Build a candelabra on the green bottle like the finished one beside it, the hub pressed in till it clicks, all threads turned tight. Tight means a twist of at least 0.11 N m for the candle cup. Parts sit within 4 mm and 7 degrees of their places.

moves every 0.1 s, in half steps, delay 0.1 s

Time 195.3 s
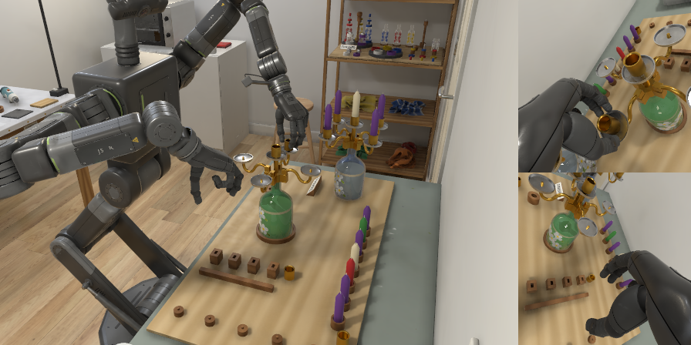C529 R472634460500600500587500549064t515507625i524586626m506586626r490541566l479539560e379598427 L518640543497600496436501577036t515479625i524428625m506428625r490460566l479461560e487549627

L500498500500414503500e530526479
L502498499501400504500e541538465
L502498499502390506500e544542441
L501500502502382506500
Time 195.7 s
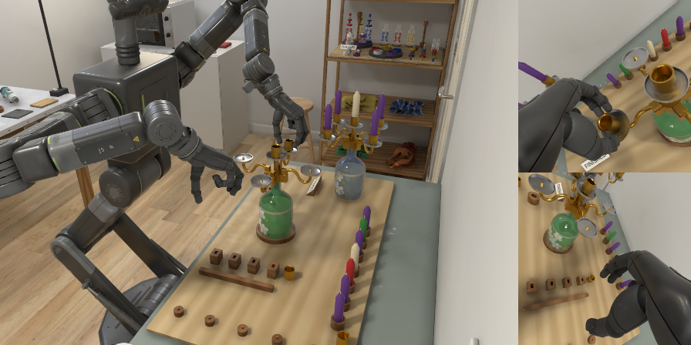C529 R472634461500600499587500549064t515507625i524586626m506586626r490541566l479539560e379598427 L518640543497600495404499527036t515479625i524428625m506428625r490460566l479461560e494555621

L500500503502380506500
L498500501502378506500
L498498501502378506500e520540416
L500498503502378509500e529558430
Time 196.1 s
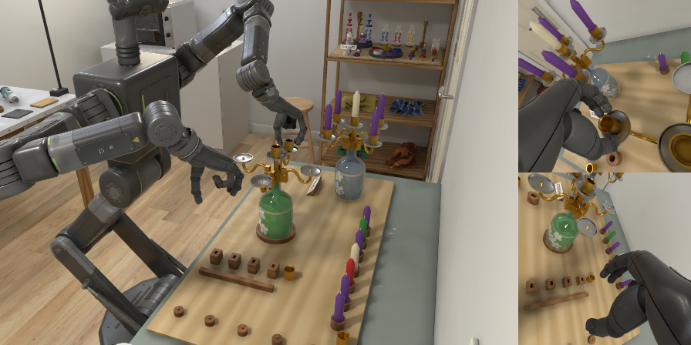C529 R472634460500600500587500549064t515507625i524586626m506586626r490541566l479539560e379598427 L519640542499600494415496448036t515479625i524428625m506428626r490460566l479461560e496558602

L500502506502380509500
L500500506504390507500e501526441
L497500503502406506500
L497498503501422504500
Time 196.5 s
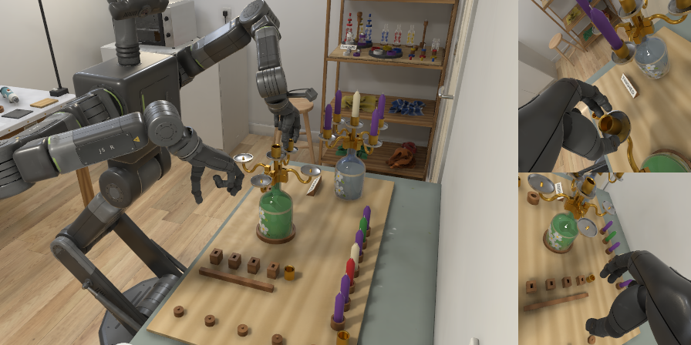C529 R473634461500600499587500549064t515507625i524586626m506586626r490541566l479539560e379598427 L519640543498600495477495403036t515479625i524428625m506428625r490460566l479461560e498565592

L497500505501434504500e487496469
L500498506501458502500e478482472
L501496502500482500500
hold
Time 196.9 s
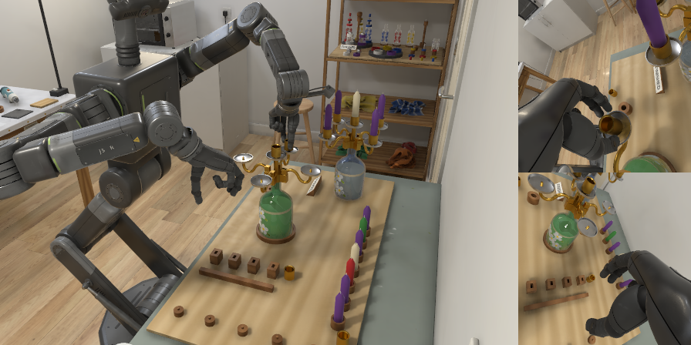C529 R473634460500600499587500549064t515507625i524586626m506586626r490541566l479539560e379599427 L518640543498600495515495401036t515479625i524428625m506428625r490460566l479461560e496564587

hold
L500498506
Lt500494500i499505500m500505500
L500498506499502498500
